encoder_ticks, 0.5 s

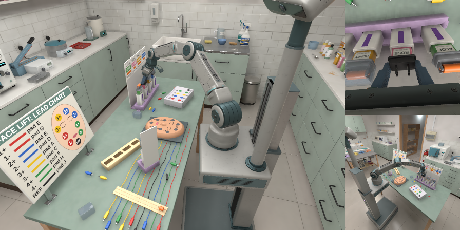R joints 61 54 24 61 -5 48 -38, 575 -520 169, 40 -7 -91, 16 99 -1, 49. Torso joints 565. Base. Camera 217 810 831, 9 -81 -58, -99 -11 -1
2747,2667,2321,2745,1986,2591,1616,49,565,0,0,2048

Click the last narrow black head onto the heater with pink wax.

2743,2663,2318,2737,1986,2609,1620,39,565,0,0,2048
